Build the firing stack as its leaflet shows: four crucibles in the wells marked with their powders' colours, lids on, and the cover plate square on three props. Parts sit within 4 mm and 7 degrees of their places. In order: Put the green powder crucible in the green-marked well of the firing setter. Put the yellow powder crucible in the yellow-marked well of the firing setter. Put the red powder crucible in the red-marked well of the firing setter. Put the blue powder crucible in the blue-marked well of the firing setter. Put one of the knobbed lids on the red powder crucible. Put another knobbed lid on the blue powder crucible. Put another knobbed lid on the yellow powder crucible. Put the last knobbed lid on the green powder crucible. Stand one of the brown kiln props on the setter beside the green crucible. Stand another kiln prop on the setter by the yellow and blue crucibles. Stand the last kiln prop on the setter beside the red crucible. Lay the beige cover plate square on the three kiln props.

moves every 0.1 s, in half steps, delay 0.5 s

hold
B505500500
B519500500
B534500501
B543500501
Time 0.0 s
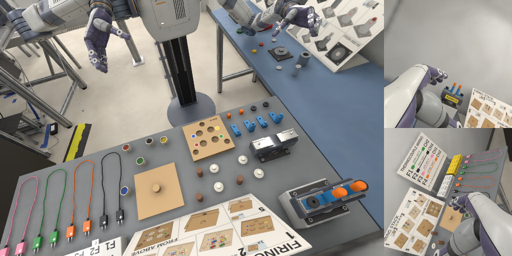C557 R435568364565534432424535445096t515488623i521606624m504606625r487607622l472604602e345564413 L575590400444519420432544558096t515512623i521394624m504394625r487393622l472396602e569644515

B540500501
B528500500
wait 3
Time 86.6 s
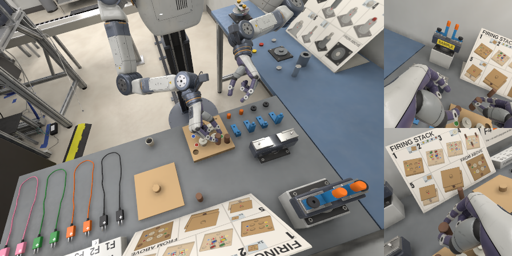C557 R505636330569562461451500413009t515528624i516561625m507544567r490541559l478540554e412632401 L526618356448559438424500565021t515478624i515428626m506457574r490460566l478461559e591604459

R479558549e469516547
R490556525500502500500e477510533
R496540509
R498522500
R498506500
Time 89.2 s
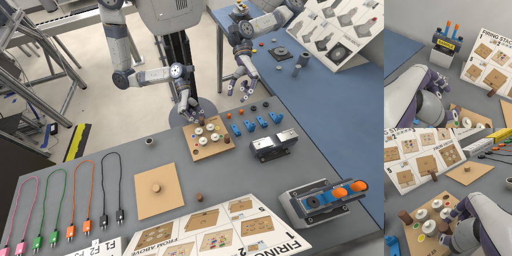C557 R490651358565561455443500418010t515528624i516561626m507544567r490541559l478540554e396642424 L526618356448559438424500565021t515478624i515428626m506457574r490460566l478461559e591604459

R499480494t500501500m499500505l500500502
R498460482r500500502e502492475
R492458451500498500500r500500502l500500502e497482457
R485468415500496500500m500500501e490474445
R479480392500496500500r500501502e485470442
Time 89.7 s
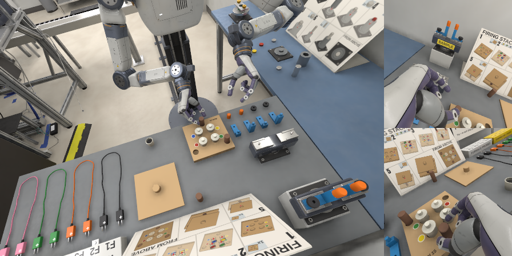C557 R490651358564561455443500418021t515521624i515570626m507543569r490541561l478540556e397642424 L526618356448559438424500565021t515478624i515428626m506457574r490460566l478461559e591604459

R476486382500494500500l501499501e487468441
R476492382500494500500e488466443
R477494384500494500500e491464447
R477496384500494500500e495464448
R476498382e499462449
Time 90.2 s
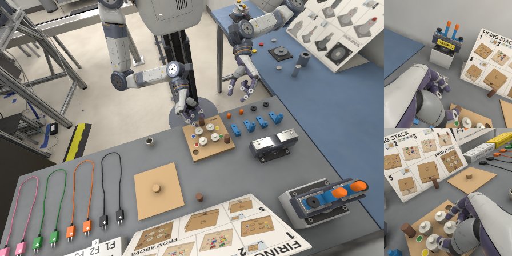C557 R489644350565562455444500417021t515522624i515572626m506543574r490539565l478540558e396639417 L526617357448559438424500565021t515478624i515428626m506457574r490460566l478461559e591604459

R474500383500496500500e505462447
R476500382500494500500e510458448
R477500392e515460453
R480500406500496500500e518464458
R485500425e518470465
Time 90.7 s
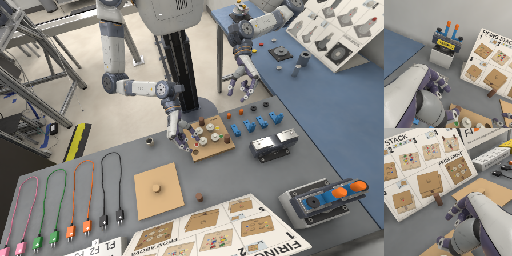C557 R484642321567562459448500415021t515522624i515572626m506543574r490540566l479540559e394631403 L526617356448559438424500565021t515478624i515428626m506457574r490460566l478461559e591604459

R490500443
R494500467
hold
R500502500
hold
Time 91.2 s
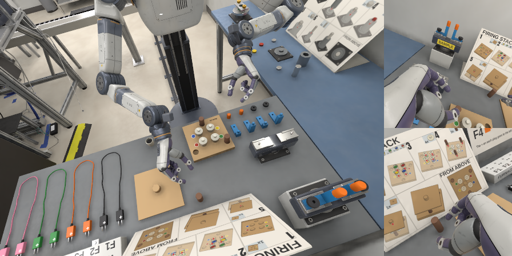C557 R478642294569561462451500413021t515522624i515572626m506543574r490540566l479540559e397621391 L526618356448559438424500565021t515478624i515428626m506457574r490460566l478461559e591604459

hold
hold
hold
R502502500
hold
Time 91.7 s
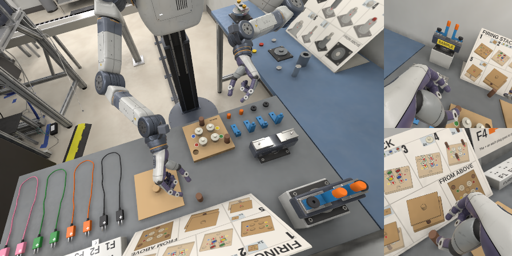C557 R476642286569562462452500413021t515522624i515572626m506543574r490540566l479540559e399618387 L526618356448559438424500565021t515478624i515428626m506457574r490460566l478461559e591604459

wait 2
R524510488
R547520476
R557538471
R542546477
R522548488500500500500
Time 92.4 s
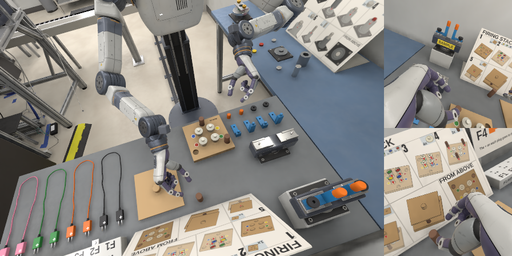C557 R477642286569562462451500413021t515522624i515572626m506543574r490540566l479540559e399618387 L526618356448559438424500565021t515478624i515428626m506457574r490460566l478461559e591604459

R509536496
R500520498
R500508500
hold
hold
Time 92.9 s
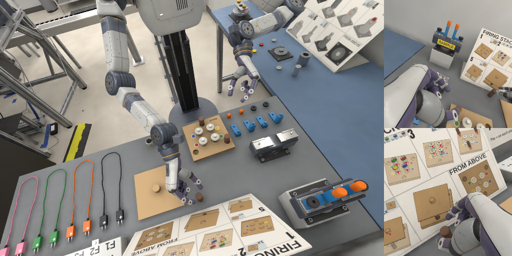C557 R486650281569562462452500412021t515522624i515572626m506543574r490540566l479539559e411617385 L526618356448559438424500565021t515478624i515428626m506457574r490460566l478461559e591604459

hold
hold
hold
R498498500
hold
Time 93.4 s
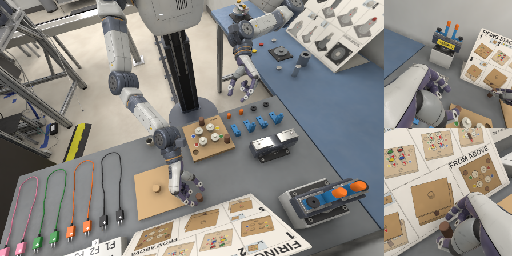C557 R487653281569561462452500412021t515522624i515572626m506543574r490540566l479540559e414618386 L526618356448559438424500565021t515478624i515428626m506457574r490460566l478461559e591604459

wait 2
Rt500506500i500492500
Rt500503499i500496499
Rt500507499i500493498m500500498r500500498l500500499
Rt500504500i500494500m500500501r500500499l500500501
Rt500502501i500497501m500500501r501500500
Rt500502501i500497501r500500501
Rt500501499i500498499
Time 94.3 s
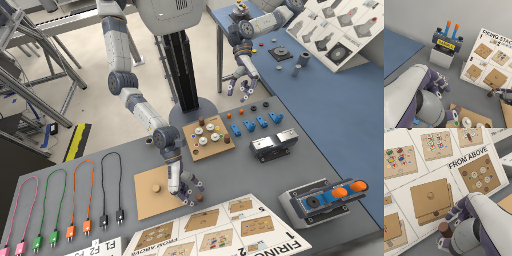C557 R486653281569561462452500412019t515523625i515571626m506543574r490540566l479539559e414618386 L526618356448559438424500565021t515478624i515428626m506457574r490460566l478461559e591604459

Rt501505498i501494498m500500498r500500498l501500498
R500498500m500500497r500500497
R501482504t500506499m500500497l501500497
R500466515i500495499m500500497r500500497
R496458542500498500500m500500497r500500497l500500498e453508510
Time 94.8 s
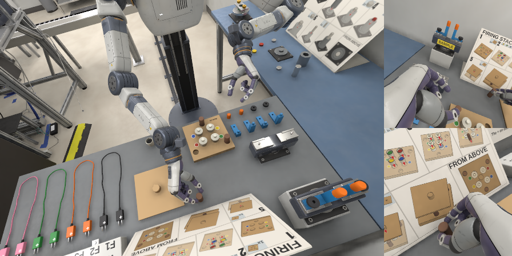C557 R486653281569561462452500412010t515528625i515564626m506543574r490540566l478539560e414618386 L526618356448559438424500565021t515478624i515428626m506457574r490460566l478461559e591604459

R493460572500496500500t501505499m500500497l500500498
R492468597500494500500
R491474610500492500500m500500497r500501498l500501498
R492484614500492500500e433528546
R491490612500492500500e439524544
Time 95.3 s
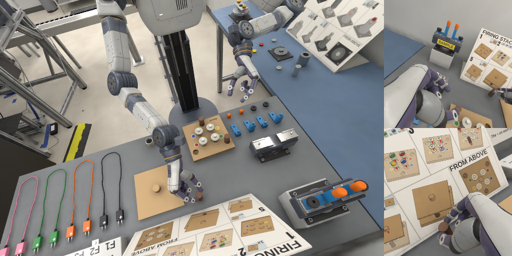C557 R487650282569561462452500412009t515529624i516562625m506543571r490540563l479540557e412618386 L526618356448559438424500565021t515478624i515428626m506457574r490460566l478461559e591604459

R493498601500492500500e449522542
R494508588e459520541
R495520563502496500500
R499528544
R499520521500498500500
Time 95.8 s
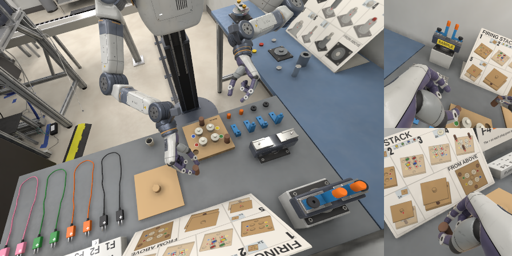C557 R484642305570562465456500410009t515529624i515562625m507544567r490541560l479540554e397625395 L526618356448559439424500565021t515478624i515428626m506457574r490460566l478461559e591604459

hold
R500502500
hold
hold
hold
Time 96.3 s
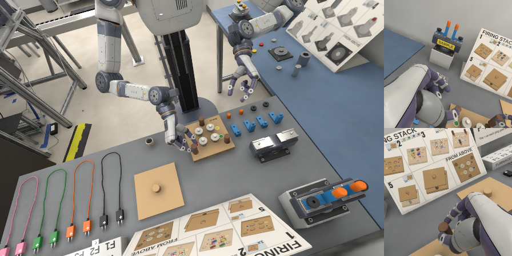C557 R483645324572562468459500409009t515529624i515562625m507544566r490541559l479541554e388629404 L526617356448559438424500565021t515478624i515428626m506457574r490460566l478461559e591604459

R500502500
R500506500
R500510500
R500514500
R500516500
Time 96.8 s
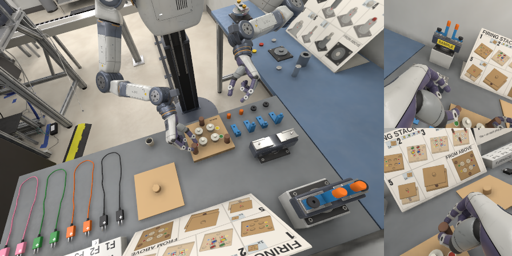C557 R483646325572562468460500409009t515529624i515562625m507544566r490541559l479541554e388630405 L526618356448559438424500565021t515478624i515428626m506457574r490460566l478461559e591604459

R500516500
R500514500
R500510500
R500506500
hold
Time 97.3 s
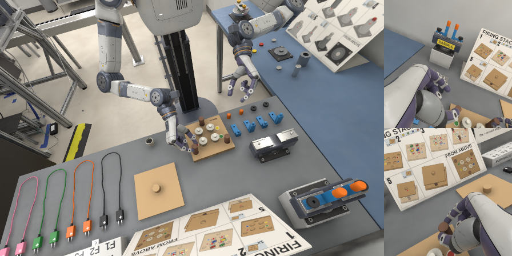C557 R483648325572562468459500409009t515529624i515562625m507544566r490541559l479541554e388630405 L526618356448559438424500565021t515478624i515428626m506457574r490460566l478461559e591604459

hold
R500500502500502500500t500504499i501496499
R500498502500504500500t500501500i500499500
Rt500499500i500501500
Rt500497500i499503500
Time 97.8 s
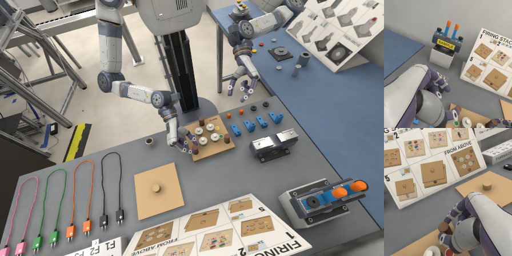C557 R483651325572562468460500409009t515529624i515562625m507544566r490541559l479541554e388631406 L526618356448559438424500565021t515478624i515428626m506457574r490460566l478461559e591604459

Rt500495500i500505500
Rt500493500i500508500m500500502r500500502l500500502
Rt500496500r500498503
Rm500500502r500498503
R500498500t501498500i500503500m500500506r500499503l500500502
R498482499t500498500
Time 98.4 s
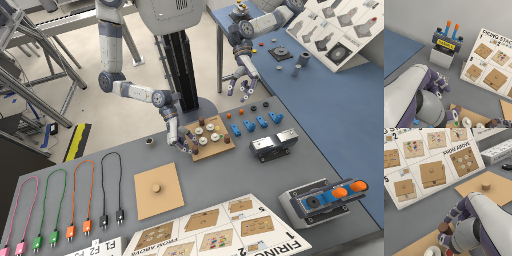C557 R483651325571562467458500409011t515528624i515564626m507544566r490541559l479541554e389632407 L526618356448559438424500565021t515478624i515428626m506457574r490460566l478461559e591604459

R495462495500502500500t500498500l500500502
R473454482500504500500r500501502l501499503e479480481
R444458467500506502500m500500501
R419476450503506503500l500499501
R410492446503508503500
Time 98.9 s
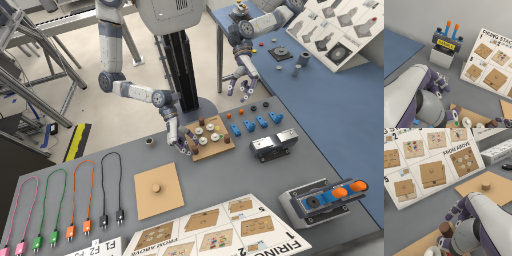C557 R483651325571562467458500409021t515522624i515572626m507543570r491539563l478541556e389632407 L526618356448559438424500565021t515478624i515428626m506457574r490460566l478461559e591604459

R407508443503510503500e451470496
R408514445501510504500e456470497
R407518443501510504500e460472496
R410520445503510503500
R416518447503508503500
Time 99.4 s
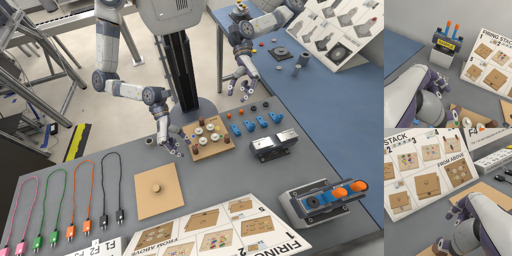C557 R474642319570563465455500411023t515520624i515573626m507543574r491540565l479540560e383627403 L526618356448559438424500565021t515478624i515428626m506457574r490460566l478461559e591604459

R424514453501506504500
R439512464500504502500
R454510473500504502500
R473506484
R490502494
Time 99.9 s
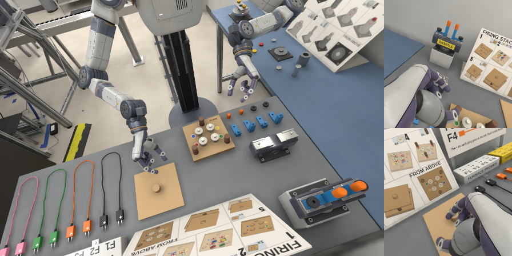C557 R451645305565565461448500415023t515520624i515574626m507543574r491540565l478539559e372620402 L526618356448559438424500565021t515478624i515428626m506457574r490460566l478461559e591604459

hold
hold
hold
hold
R502502500
